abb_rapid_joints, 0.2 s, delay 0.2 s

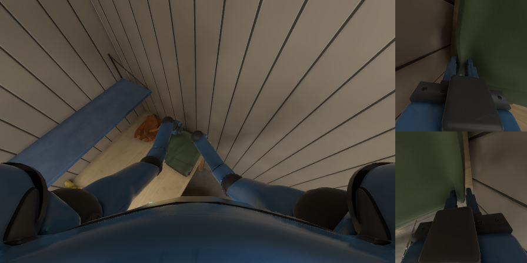R joints -29 16 69 -20 -74 -27, 542 -43 58, 32 -19 -93, 80 -46 38, 25. L joints -4 26 54 11 -60 -120, 646 137 59, 33 -19 -93, -80 46 -38, 25. Torso joints 787. Base. Head 0 58. Camera 97 -1 918, 53 0 -85, 0 -100 0
T_ROB_R: MoveAbsJ [-28.9,15.8,68.6,-19.8,-73.9,-27.2], vmax, fine, tool0;
T_ROB_R: g_MoveTo 24.9;
T_ROB_L: MoveAbsJ [-4.1,25.6,53.7,11.1,-59.6,-119.9], vmax, fine, tool0;
T_ROB_L: g_MoveTo 24.9;
Set_torso [786.8];
Set_base [0.0,0.0,0.0];
Set_head [-0.1,58.0];

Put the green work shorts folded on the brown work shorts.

T_ROB_R: MoveAbsJ [-28.3,16.8,66.0,-21.5,-71.9,-26.8], vmax, fine, tool0;
T_ROB_R: g_MoveTo 26.0;
T_ROB_L: MoveAbsJ [-4.2,27.2,49.6,12.6,-56.1,-120.9], vmax, fine, tool0;
T_ROB_L: g_MoveTo 25.9;
Set_base [-0.5,0.3,0.1];
